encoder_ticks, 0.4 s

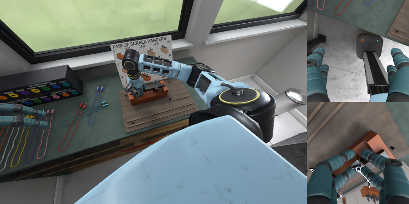R joints 50 41 -55 104 63 -102 18, 463 -186 133, 0 0 -100, 85 53 0, 10, tips 18 -13 131, 19 13 131, -19 13 131, -19 -13 131. L joints 134 58 -105 121 -59 98 -28, 361 199 379, 0 0 -100, 0 -100 0, 112, tips 19 66 131, 19 -66 131, -19 -66 131, -19 66 131. Torso joints 743. Base. Head -36 58. Camera 108 -40 628, 42 -31 -85, -59 -81 0
2619,2519,1427,3228,2766,885,2256,10,18,-13,131,19,13,131,-19,13,131,-19,-13,131,3573,2703,854,3423,1380,3161,1733,112,19,66,131,19,-66,131,-19,-66,131,-19,66,131,743,0,0,2048,1636,2713

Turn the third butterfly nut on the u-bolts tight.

2591,2470,1480,3190,2716,850,2679,10,18,-13,131,19,13,131,-19,13,132,-19,-12,131,3573,2704,854,3423,1381,3161,1734,112,19,66,131,19,-66,131,-19,-66,131,-19,66,131,743,0,0,2048,1636,2713
